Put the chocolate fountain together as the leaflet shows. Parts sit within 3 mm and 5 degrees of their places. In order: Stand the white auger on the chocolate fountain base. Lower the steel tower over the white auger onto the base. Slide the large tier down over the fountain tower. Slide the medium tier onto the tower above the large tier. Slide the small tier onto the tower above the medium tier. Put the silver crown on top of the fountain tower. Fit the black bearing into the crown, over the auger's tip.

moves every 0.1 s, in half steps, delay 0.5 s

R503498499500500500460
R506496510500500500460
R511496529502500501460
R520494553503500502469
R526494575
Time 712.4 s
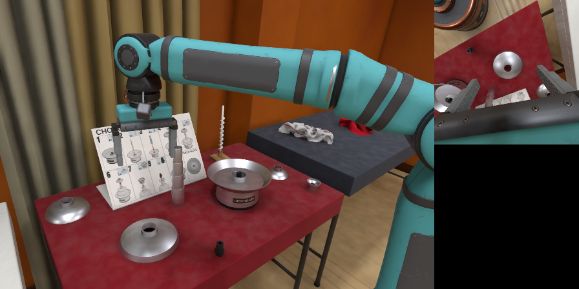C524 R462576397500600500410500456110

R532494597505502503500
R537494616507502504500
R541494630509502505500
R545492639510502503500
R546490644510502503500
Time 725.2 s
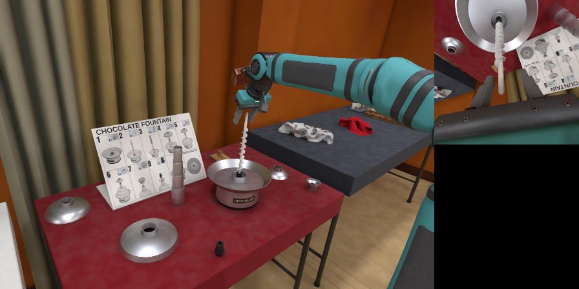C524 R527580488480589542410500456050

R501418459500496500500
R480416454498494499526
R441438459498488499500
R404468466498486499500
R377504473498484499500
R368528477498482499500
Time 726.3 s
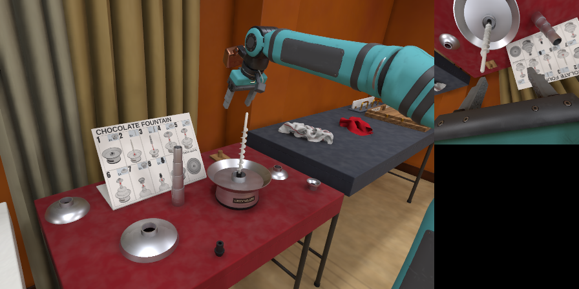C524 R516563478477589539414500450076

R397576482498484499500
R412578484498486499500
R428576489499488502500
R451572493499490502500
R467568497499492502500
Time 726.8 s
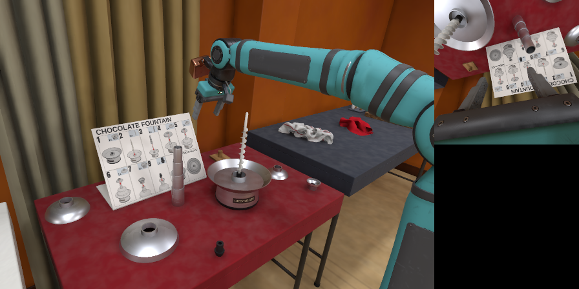C524 R491573474474590535421500439076

R484558500
R493546500
R497530501500498500500
hold
hold
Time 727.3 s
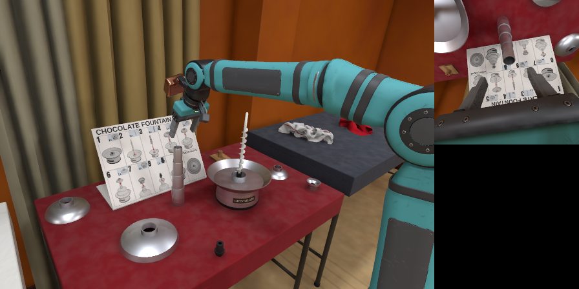C524 R473589471471590531427500432076

R503498499
hold
hold
hold
hold
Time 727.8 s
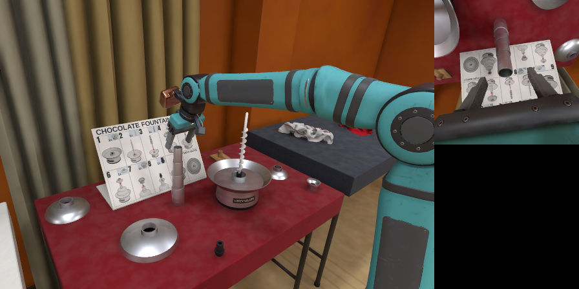C524 R471598471470590530429500430076

R504498500
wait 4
R501512503
R497528505
R493546508
R492556509
R493550508
R496542507
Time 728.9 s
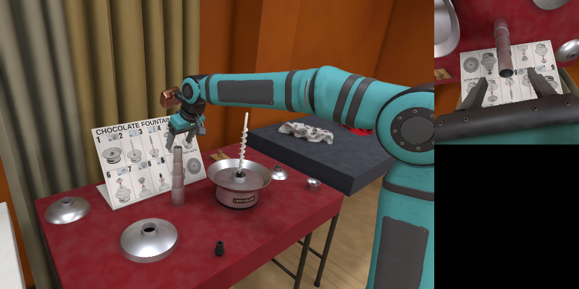C524 R471598472470590530429500430076

R498526503
hold
hold
hold
hold
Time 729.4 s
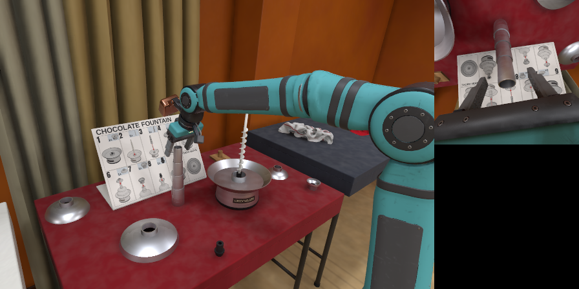C524 R470607473470591530429500430076

R503496499500500500460
R503496499500500500460
R503496499500500500460
R501498498500500500460
R501498498500500500469
hold
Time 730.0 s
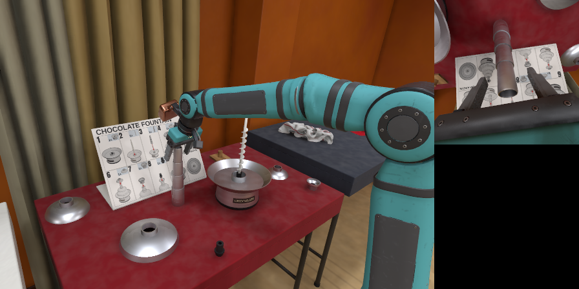C524 R469610474470590530429500430076

hold
hold
R503482499
R503464499
R503438499500502500500
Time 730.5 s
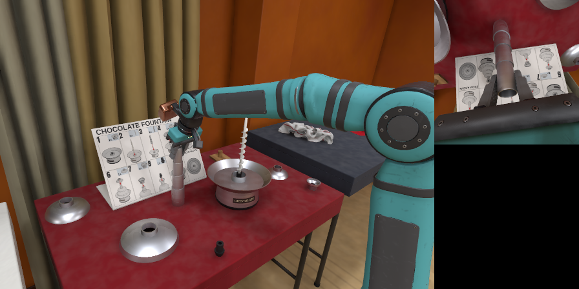C524 R469610474470591530429500430031

R505418499
R512396500501506503500
R519382504501506503500
R533370507502508501500
R547364511502510501500
R556362514502510501500
R561362514502512501500
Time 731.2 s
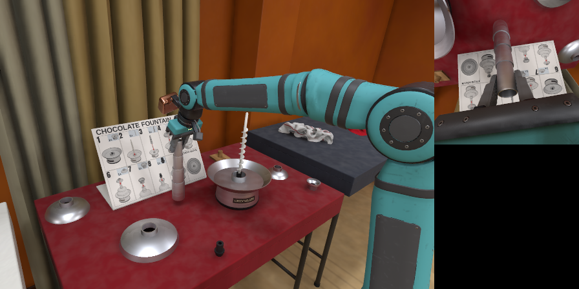C524 R469602474471591530428500430031

R564364516502512501500
R565366515502512501500
R565364515502512501500
R565364515502512501500
R565364515502514501500
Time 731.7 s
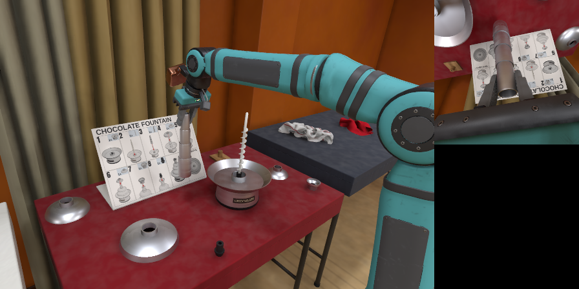C524 R476577476472591532424500435031

R567366516502514501500
R569366517500514500500
R569368517500512500500
R572370519502512501500
R575374518502510501500
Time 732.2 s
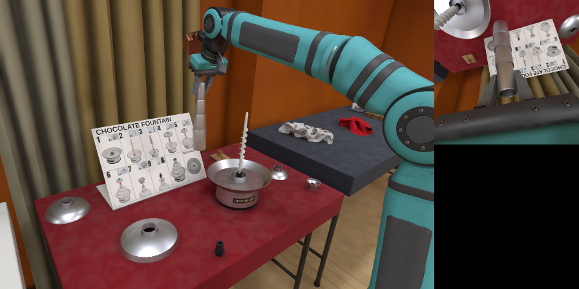C524 R489551479475591534419500441031

R581378519502510501500
R584388518502510501500
R589414521502510501500
R592442521502508501500
R588470519500506500500
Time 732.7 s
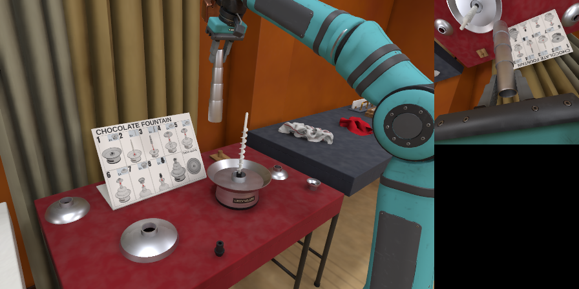C524 R502526483478591536414500449031

R578494517500504500500
R559510513500504500500
R542516508
R527512502
hold
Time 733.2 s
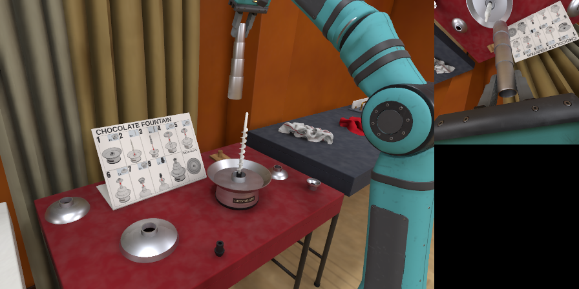C524 R519508487480590538411500454031

hold
hold
hold
hold
hold
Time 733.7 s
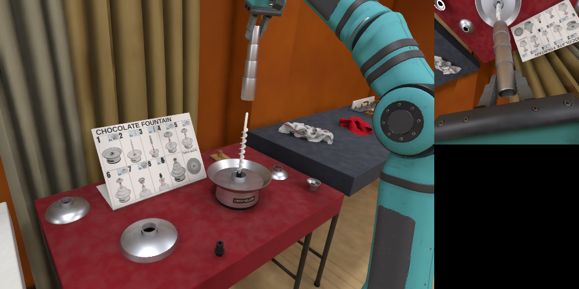C524 R529510489481590538410500456031

R499496497
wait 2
R500512496
R501530494
R501556494
R501572494
R501584494
R499586495
R500582493
R499576495
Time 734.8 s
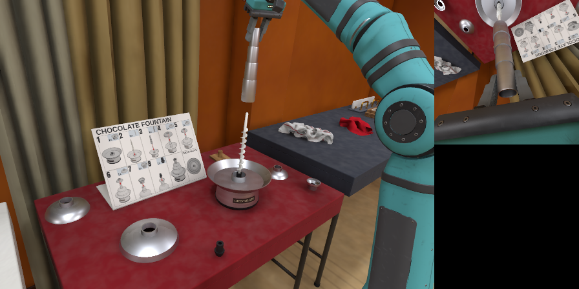C524 R529512489481590538410500456031

R499574495
R499574495
R499582495
R497590494
R498600492
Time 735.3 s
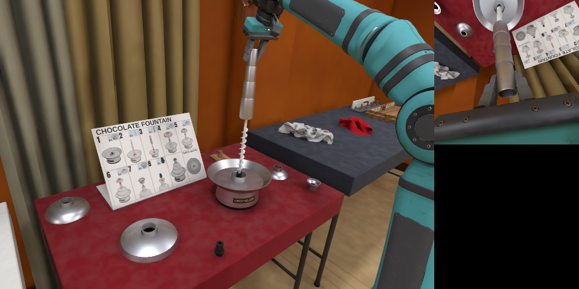C524 R529528489481590539410500456031

R497608494
R497610494
R497608494
R497600494
R499592495
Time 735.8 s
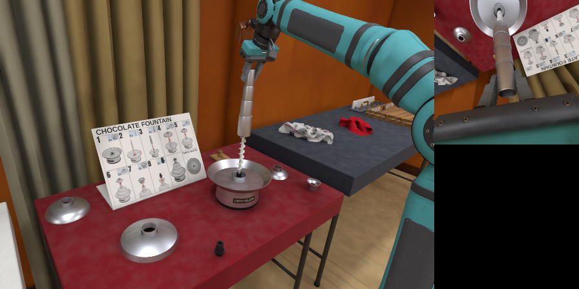C524 R528544488481590539410500456031

R499580495
R500570496
R500558496
R502550497
R502544497
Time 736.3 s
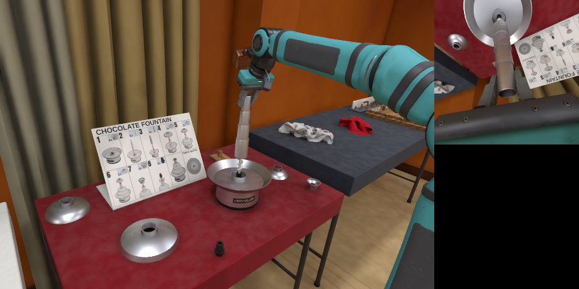C524 R527566488481590539410500456031

R502540497
R501536498
R501530498
R499518497
hold
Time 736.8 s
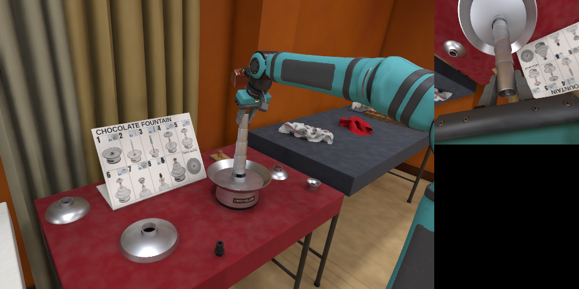C524 R527581487481590538410500456031

hold
hold
hold
R501500498500500500524
hold
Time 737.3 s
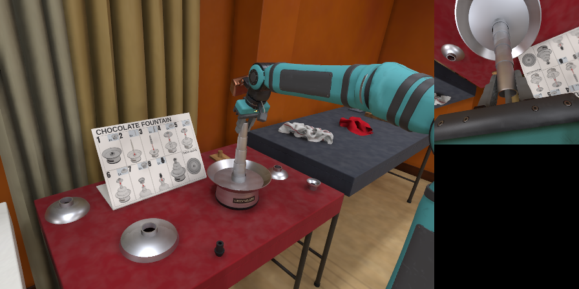C524 R527589487481590538410500456031

hold
hold
hold
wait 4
R501498498
hold
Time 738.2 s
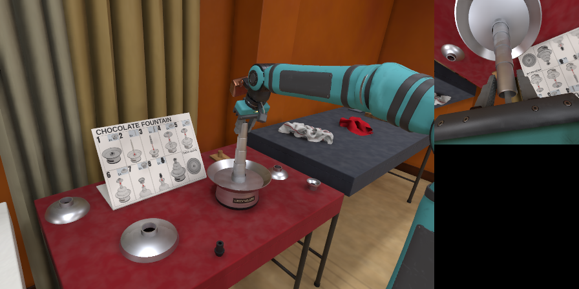C524 R527589487481590539410500456050

hold
hold
hold
R503480490
R508462482
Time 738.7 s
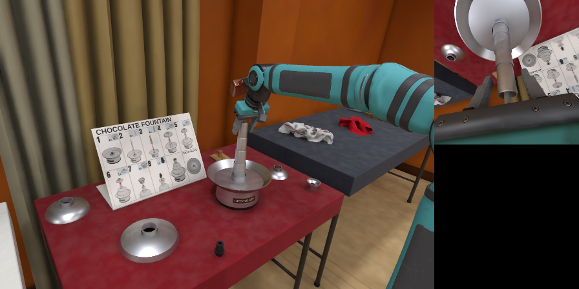C524 R527589487481590539410500456055

R514436471499502502500
R515420462498506503500
R498414448494516510500
R475418435491526520529
R448440426488534525500
R430464425486538529500
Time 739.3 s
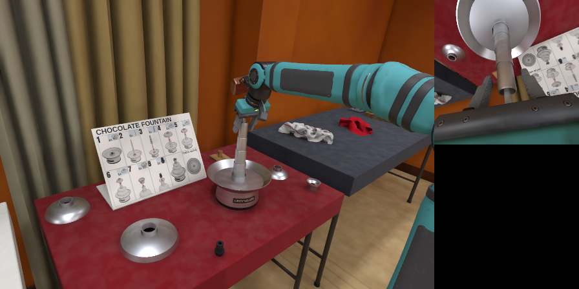C524 R527586486481590539410500456055

R420496431483540529500
R420516435481540528500
R424530440480540530500
R429538443481540528500
R436546447480540530500
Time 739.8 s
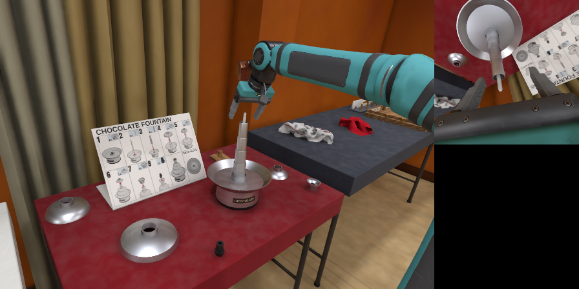C524 R524572475477590537405489469084

R438548451479538529500
R444552454477538528500
R444552456478538526500
R446552457476540525500
R448552458476540525500
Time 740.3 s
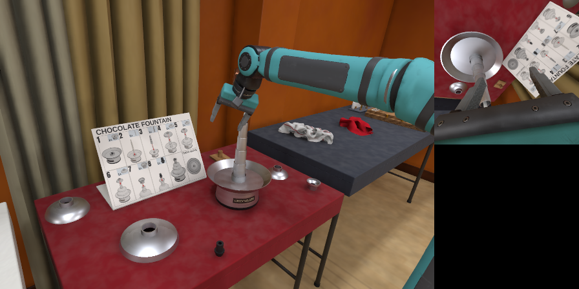C524 R509576463470589533405468499084

R448552458475538527500
R451554458473538526500
R451552458473538526500
R451552460473538523500
R451552460473538523500
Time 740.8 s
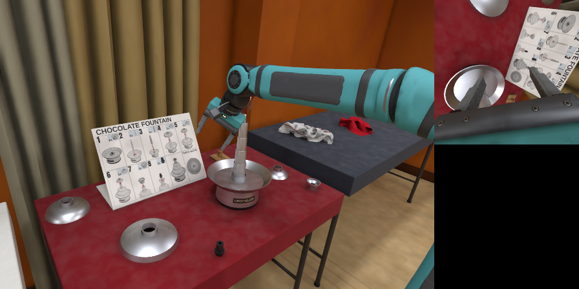C524 R497587454462588529416454529084

R451554460473536523500
R451554460471536522500
R452554459470536524500
R451556460468536523500
R451556458468536523500
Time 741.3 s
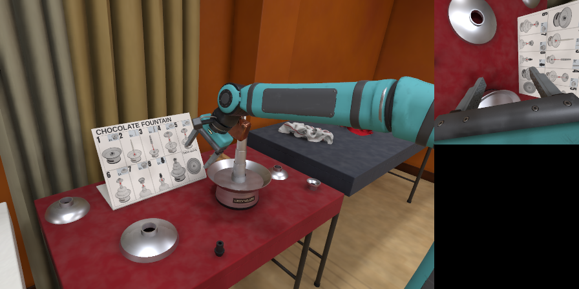C524 R487598446454585525437449558084

R451558458467536520500
R449560457467536520500
R447562456466534519500
R446564457466534519500
R445568455466532519500
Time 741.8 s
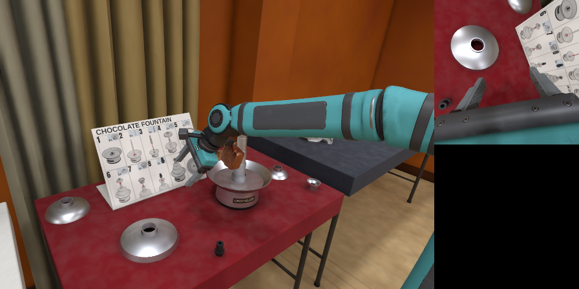C524 R477609439446582520463455581084

R444570456466532519500
R447572456467530518500
R450570462470528515500
R460568470474522513500
R468566479478518510500
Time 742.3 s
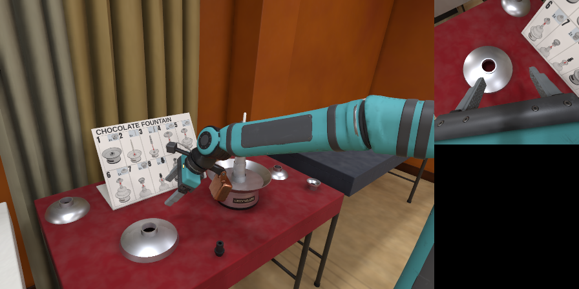C524 R467621430440578516490472596084

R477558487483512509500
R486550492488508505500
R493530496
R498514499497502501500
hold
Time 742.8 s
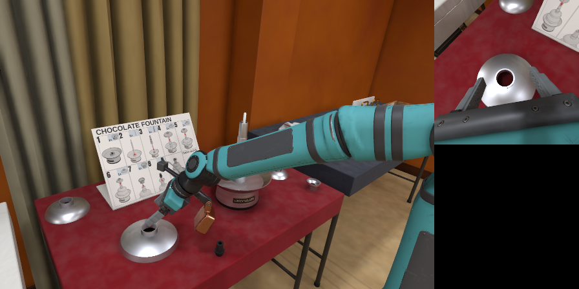C524 R456636423434574512511493599084

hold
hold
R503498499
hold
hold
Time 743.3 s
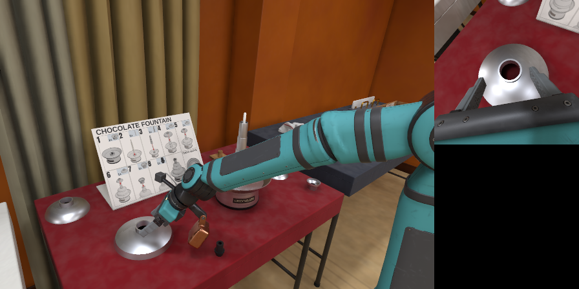C524 R454644422433573511516500599084

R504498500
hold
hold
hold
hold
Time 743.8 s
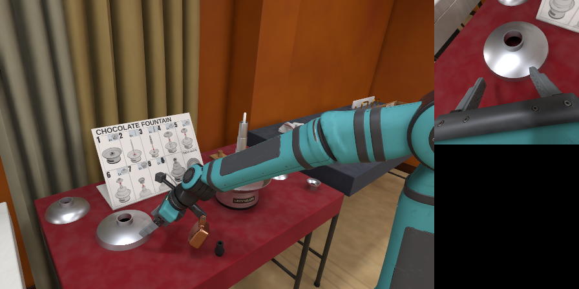C524 R454644422433573511516500599084

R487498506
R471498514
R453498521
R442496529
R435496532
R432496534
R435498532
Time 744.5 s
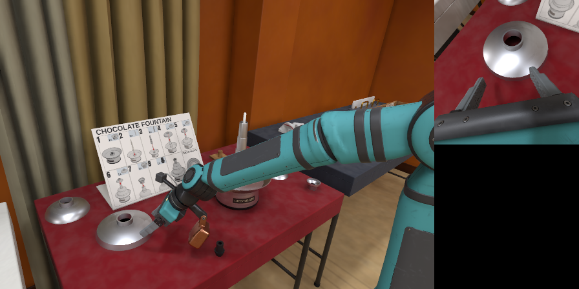C524 R454644422433573511516500599084

R443496527
R453496521
R463496516
R478496510
hold
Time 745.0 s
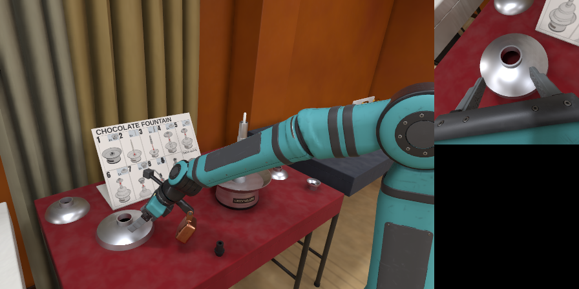C524 R443644427433574511516500599084

hold
hold
R500496500
hold
R500502500
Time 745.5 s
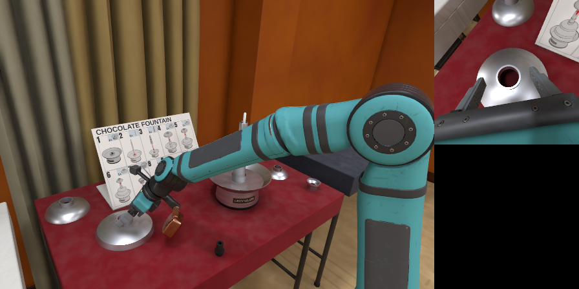C524 R433645432433574511516500599084

R498510499
R497516501
R496518500
R497514501
R500508500
hold
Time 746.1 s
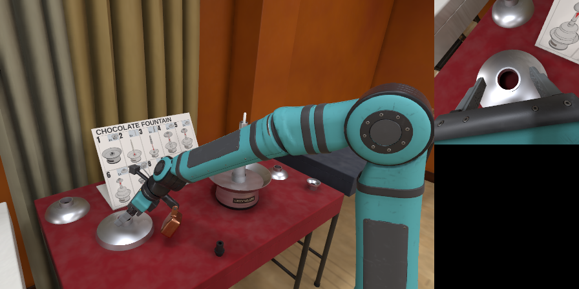C524 R432644432433573511516500599084

hold
hold
R501498498500500500460
R501498498500500500460
R501498498500500500460
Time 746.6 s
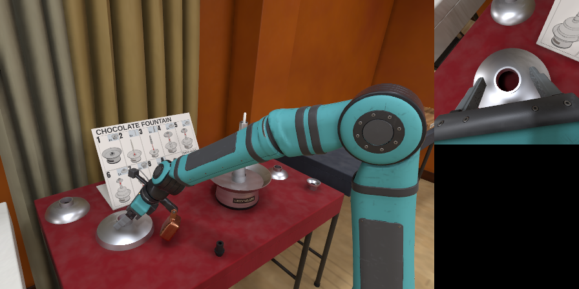C524 R431648432433573511516500599084

R503496499502500501460
R503496499502500501490
R503496499500500500490
R503496499500500500490
hold
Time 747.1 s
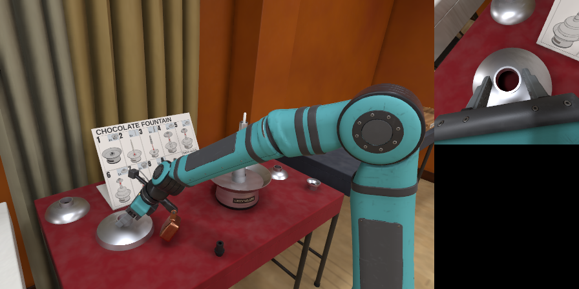C524 R431648432433573511516500599049

hold
hold
hold
hold
hold
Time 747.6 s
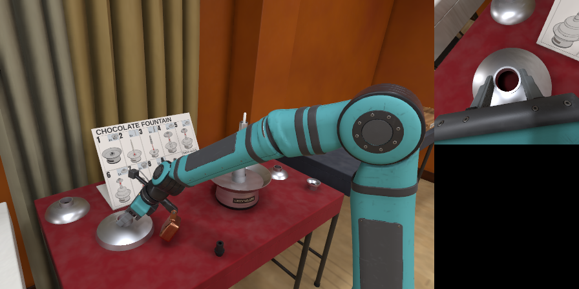C524 R431648433433573511516500599049

hold
R502494501
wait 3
R501480498
R501462498
R503438499500502500500
R506420501500504500500
R515404506499508502500
R525392512501510503500
R543384525501514503500
R562382533502516501500
R575382541500516500500
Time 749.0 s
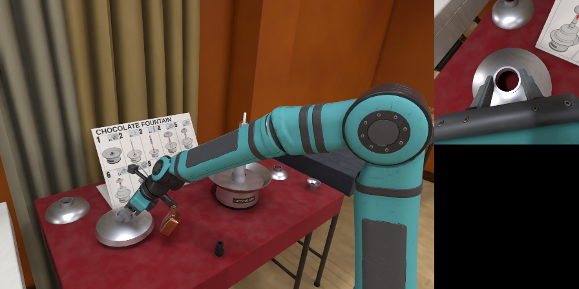C524 R431643433433574511516500599049

R582384545500518500500
R586388547500518500500
R585390549502520501500
R586388547502520501500
R588390548502522501500
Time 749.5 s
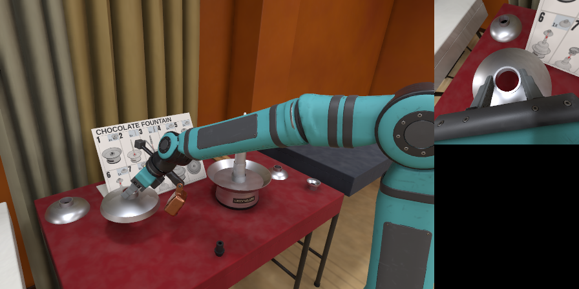C524 R438622436434573516524500597049

R588388548500522500500
R589390549500522500500
R589392549500522500500
R589392549502522501500
R591392550502522501500
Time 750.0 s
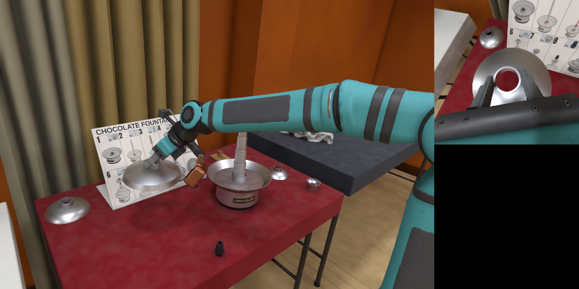C524 R454601446436573525536500593049

R591396550502522501500
R595398552500522500500
R596400553500522500500
R600404555500522500500
R601410556502522501500
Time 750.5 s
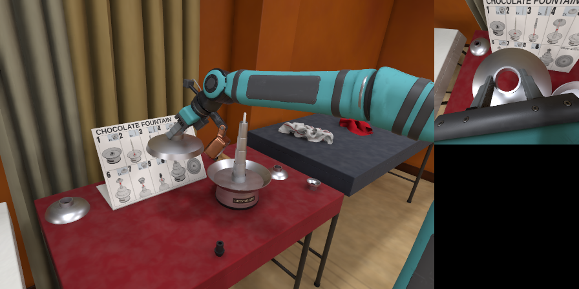C524 R471580456441573534549500587049

R607418559502520501500
R613430561502518501500
R616448563500518500500
R616472563500516500500
R609494559500514500500
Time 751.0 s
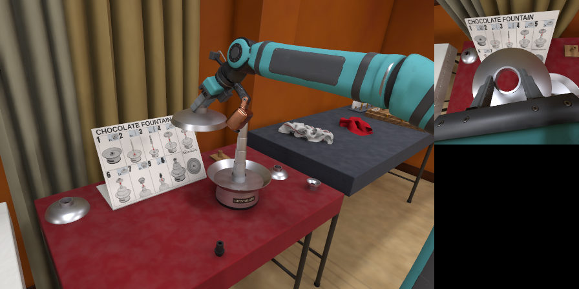C524 R490560467446573542562500579049

R598510554502512501500
R582520545502510501500
R567526536501508498500
R544532523500506500500
R525532512
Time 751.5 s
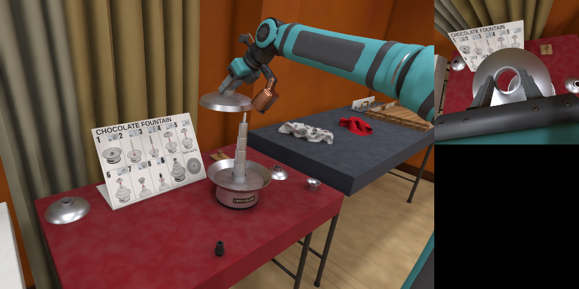C524 R512550479452573548571500571049

R510524503500504500500
hold
R502502497
hold
hold
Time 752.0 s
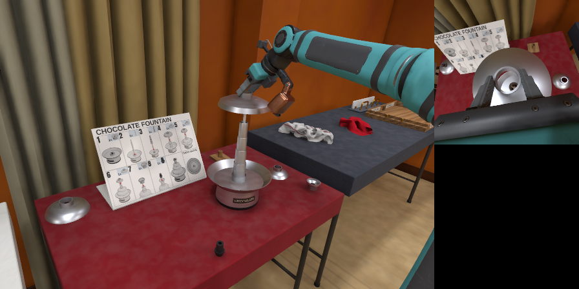C524 R526554487454573551575500566049

hold
hold
hold
R499498497
hold
hold
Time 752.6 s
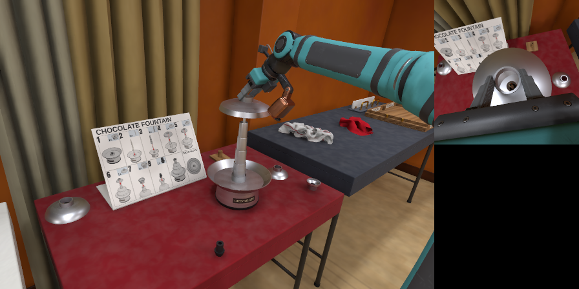C524 R527557487455573552576500565049

R501514498
R502532497
R502556497
R502574497
R502592497
R501606498
R502612497
R502610497
R502602497
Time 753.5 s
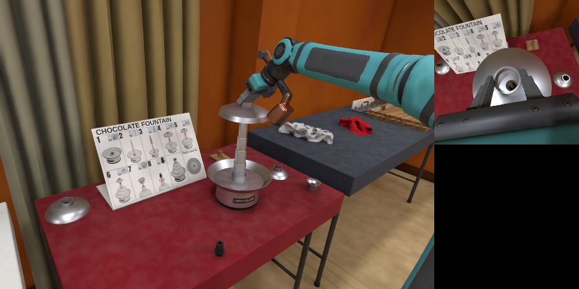C524 R527563487455573552576500565049

R502592497
R501582498
R501572498
R501562498
R501554498
